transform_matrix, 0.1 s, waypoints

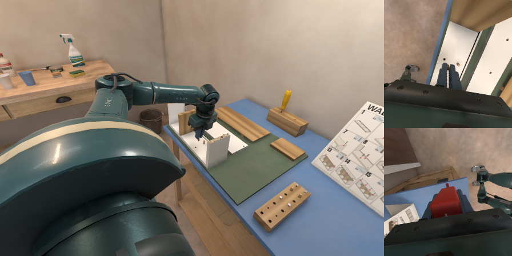R 462 -299 1013, 0 1 -100, -100 0 0, 42. L 417 556 894, -2 21 -98, 100 9 0, 6. Base. Head 58 36. Camera 76 74 1356, 43 69 -58, 84 -54 0
right matrix: -0.001 -1.000 0.004 0.462 -1.000 0.001 0.010 -0.299 -0.010 -0.004 -1.000 1.013; gripper: 0.042
left matrix: -0.089 0.996 -0.020 0.417 0.974 0.091 0.209 0.556 0.210 -0.001 -0.978 0.894; gripper: 0.006
base: 0.000 0.000 0.000
head: 1.006 0.623

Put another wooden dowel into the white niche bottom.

right matrix: 0.003 -1.000 0.002 0.462 -1.000 -0.003 0.023 -0.300 -0.023 -0.002 -1.000 1.013; gripper: 0.032
left matrix: -0.167 0.985 -0.044 0.405 0.962 0.173 0.210 0.561 0.214 -0.007 -0.977 0.876; gripper: 0.000
head: 0.998 0.625
